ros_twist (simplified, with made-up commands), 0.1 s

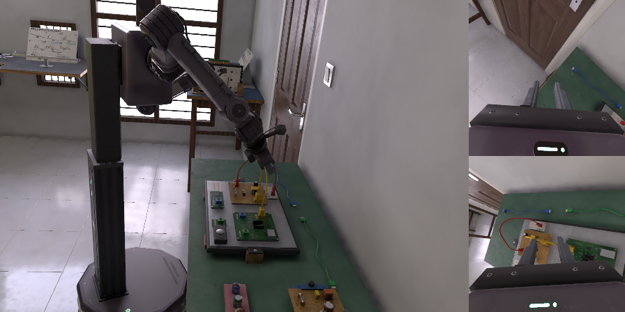R 315 -517 233, 58 28 -76, -3 -93 -37, 39. L 439 44 253, 57 0 -82, 24 -96 17, 30. Base. Camera -361 -1494 768, 45 80 -40, 89 -45 9

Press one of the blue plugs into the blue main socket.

right_twist: {linear: {x: 0.163, y: 0.089, z: -0.009}, angular: {x: -0.61, y: -0.10, z: 0.63}}
right_gripper: {position: 0.039}
left_twist: {linear: {x: 0.000, y: 0.000, z: 0.000}, angular: {x: 0.00, y: 0.00, z: 0.00}}
left_gripper: {position: 0.030}
cmd_vel: {linear: {x: 0.000, y: 0.000}, angular: {z: 0.00}}
